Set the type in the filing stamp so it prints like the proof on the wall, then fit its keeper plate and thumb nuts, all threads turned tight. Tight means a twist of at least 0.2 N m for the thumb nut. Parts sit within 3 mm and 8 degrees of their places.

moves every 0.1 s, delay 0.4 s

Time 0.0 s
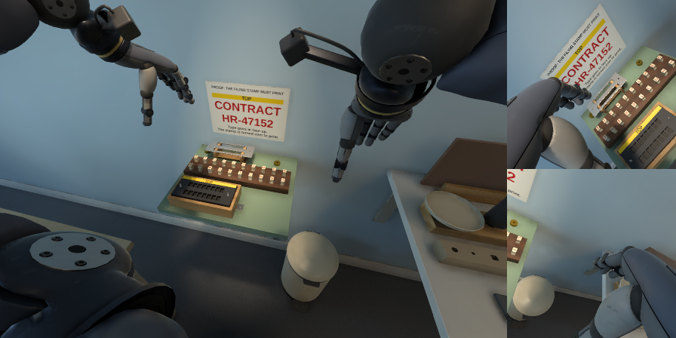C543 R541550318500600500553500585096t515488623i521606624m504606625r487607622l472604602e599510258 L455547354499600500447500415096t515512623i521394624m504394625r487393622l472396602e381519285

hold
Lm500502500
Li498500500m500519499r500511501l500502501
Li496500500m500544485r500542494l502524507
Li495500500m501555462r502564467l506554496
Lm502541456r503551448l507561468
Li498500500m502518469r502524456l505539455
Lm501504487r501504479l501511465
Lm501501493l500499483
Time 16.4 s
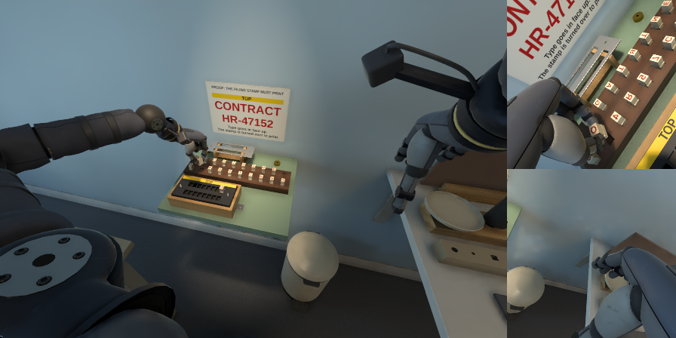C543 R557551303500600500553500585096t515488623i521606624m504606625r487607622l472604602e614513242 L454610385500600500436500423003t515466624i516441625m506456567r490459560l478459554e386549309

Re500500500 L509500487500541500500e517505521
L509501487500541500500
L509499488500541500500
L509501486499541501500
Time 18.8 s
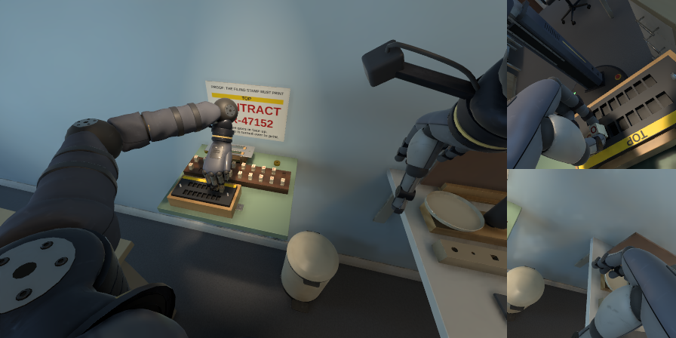C543 R557550303500600500553500585096t515488623i521606624m504606625r487607622l472604602e614513242 L471613358500600500523500597003t515466624i516441625m506456567r490459560l478459554e419557337

L500505500
L500504500
L500502500
hold
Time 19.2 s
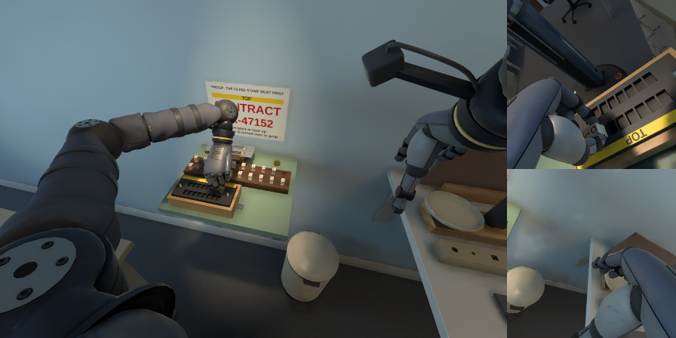C543 R557550303500600500553500585096t515488623i521606624m504606625r487607622l472604602e614513242 L472614358500600500523500597003t515466624i516441625m506456567r490459560l478459554e419558337

hold
L500501499t500497499i500503499
Lt500499500i500501500
L500500500t500501500i500499500
L500499500t500502500i500497500
L500497500t500503500i499496500
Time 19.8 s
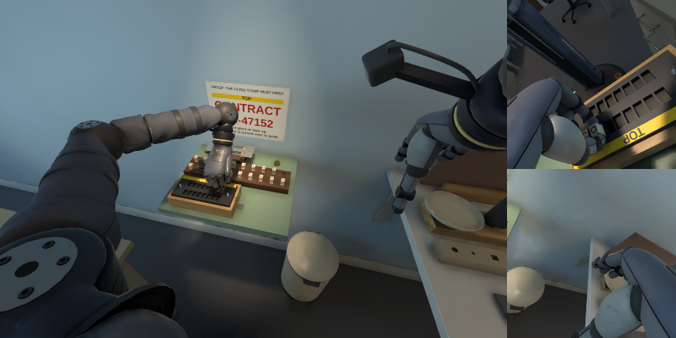C543 R557550303500600500553500585096t515488623i521606624m504606625r487607622l472604602e614513242 L472616358500600500523500597003t515466624i516441625m506456567r490459560l478459554e419559337

L500494500500499500500
L501488501500494500500i499497500m500500502r500500502l500500502
L504484503500488500500t500501500i500498500m500501504r500500503l501502503
L512487508500476500500t500501500m500502504r500500504l500501504
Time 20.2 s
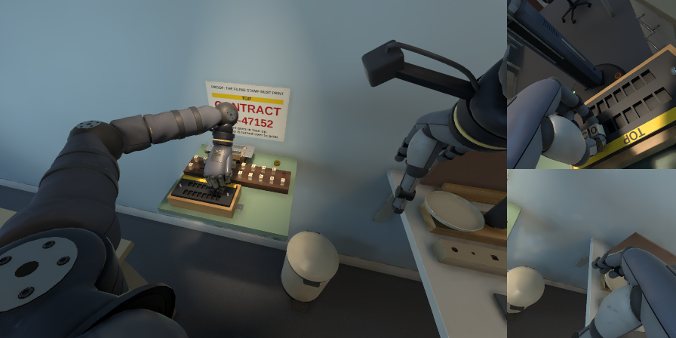C543 R557550303500600500553500585096t515488623i521606624m504606625r487607622l472604602e614513242 L472616358500600500523500597005t515468624i516440625m506456566r490459560l478459554e419559337

L519494513500465500500m500501504l501501503
L522498515499458500500r500500502e498500499
L522500516500454500500r500500502l501500501e492499496
L521500515500453500500m500499502l500500501e487499493
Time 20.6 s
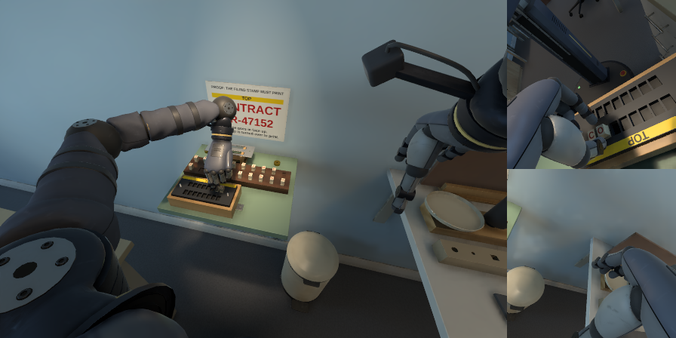C543 R557550303500600500553500585096t515488623i521606624m504606625r487607622l472604602e614513242 L473611359500600500513500599009t515470624i515436625m507457568r490459561l478460556e419557337

L520500513500453500500e483497491
L519499513501453500500
L519499513501453499500
L519500513501453499500
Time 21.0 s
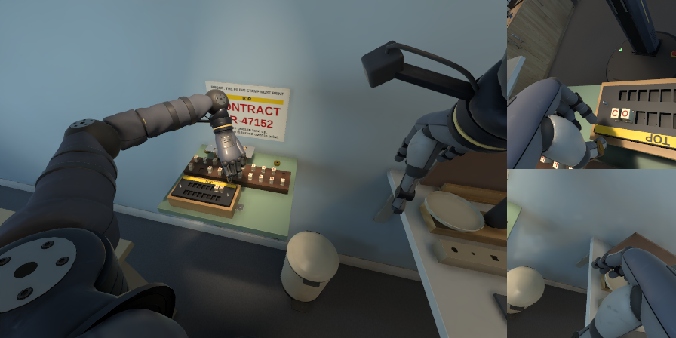C543 R557551303500600500553500585096t515488623i521606624m504606625r487607622l472604602e614513242 L482610365499600500454500589010t515471624i515435625m507458572r490459565l479461559e418557336

L518501513501453500500
L517500512501457499500
L517500510501461499500
L516500510501462500500e504495503
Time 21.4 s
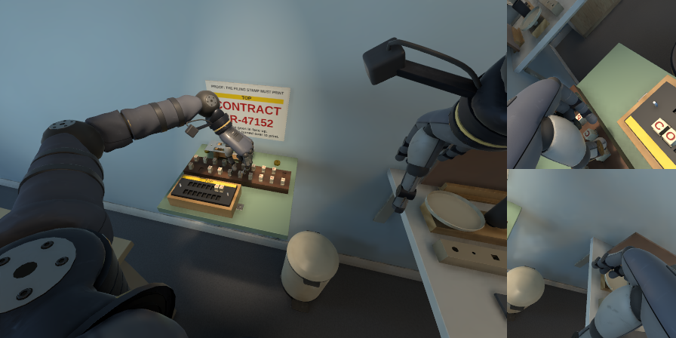C543 R557550303500600500553500585096t515488623i521606624m504606625r487607622l472604602e614513242 L491609371499600500407499536010t515471624i515435625m507457574r490459565l478461559e411556332

L517500511501462500500e510496507
L518501511501462500500e517509510
L520505512501459500500e527518514
L521511514501456500500e536518517
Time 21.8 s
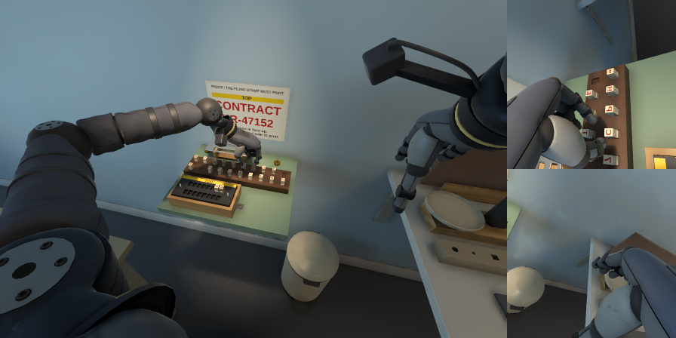C543 R557550303500600500553500585096t515488623i521606624m504606625r487607622l472604602e614513242 L498609377499600499404499471010t515471624i515435625m507457574r490459565l478461559e408555330

L516516510501463500500
L509518505501473501500
L503512502501485501500
L500504500
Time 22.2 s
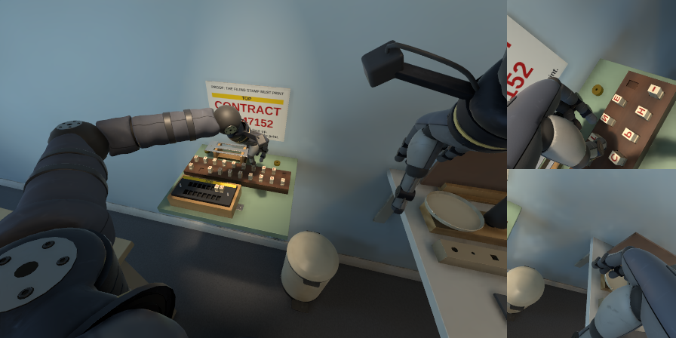C543 R557550303500600500553500585096t515488623i521606624m504606625r487607622l472604602e614513242 L506611382500600499438499422010t515471624i515435625m507457574r490459565l478461559e415558335

hold
hold
L500508500t500496500i500504500
L500514500i500505500
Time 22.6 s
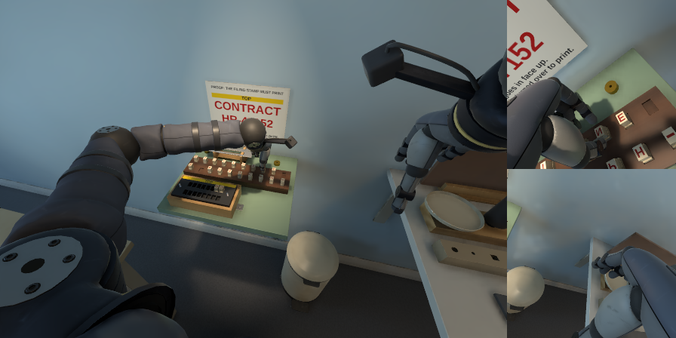C543 R557550303500600500553500585096t515488623i521606624m504606625r487607622l472604602e614513242 L511617385500600500475500403010t515471624i515435625m507457574r490459565l478461559e426563339

L500511500t500496500i500505500
Lt500496500i501506500
Lt500496500i501506500
Lt500498499i500503499
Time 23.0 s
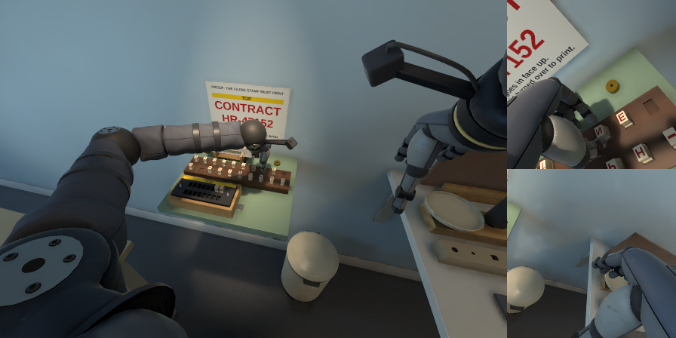C543 R557550303500600500553500585096t515488623i521606624m504606625r487607622l472604602e614513242 L510618385500600500476500403009t515470624i515436626m507457574r490459565l478461559e426564339

Lt501495498i501506497m500500498r500500498l500500498
L500499500m500500497r500500497l501500497
L500497500t501492498i501508498m500500497
L500489500500502500500i501507499m500500497r500500497l501499497
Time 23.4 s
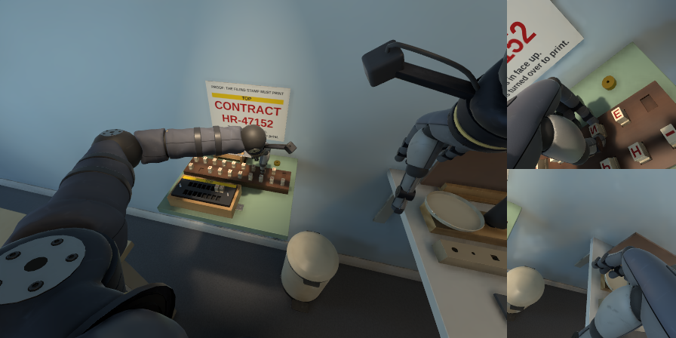C543 R557550303500600500553500585096t515488623i521606624m504606625r487607622l472604602e614513242 L510621385500600500476500403003t515467625i516440626m507457574r490459565l478461559e426565339

L500481499500506500500t500493499m500500497r500500497
L496477498500517500500m500500497
L491477495500528500500
L485481491500536500500m500499498r500499499l500499499e469484487
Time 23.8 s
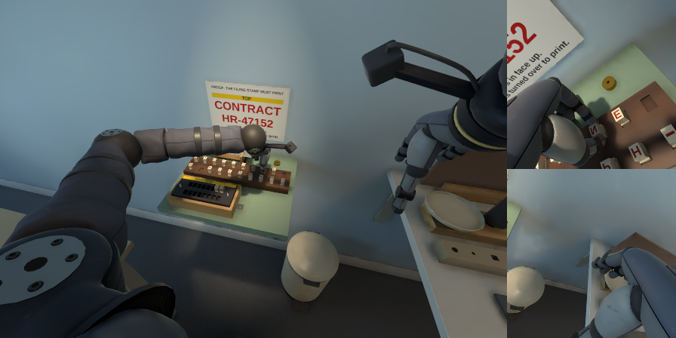C543 R557550303500600500553500585096t515488623i521606624m504606625r487607622l472604602e614513242 L510620385500600500476500403003t515467624i516441625m507457571r490459563l479461557e426565339

L481487489499540500500
L480493488499540499500
L481497489500539499500
L482499489500539499500
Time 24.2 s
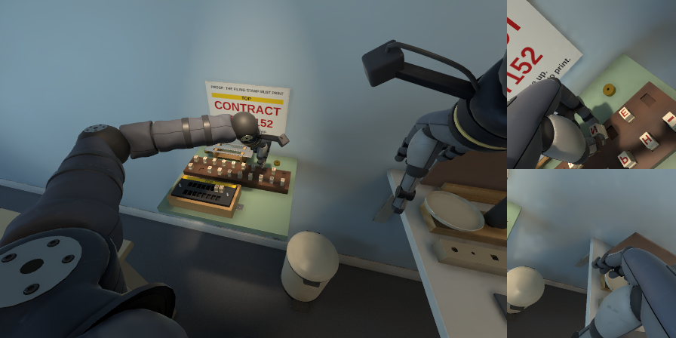C543 R557550303500600500553500585096t515488623i521606624m504606625r487607622l472604602e614513242 L509611384499600500452500412003t515467625i516441626m507457568r490459560l479460555e420561337

L482500489499539499500
L481501489499540500500
L481500489499541500500
L482500488499542500500
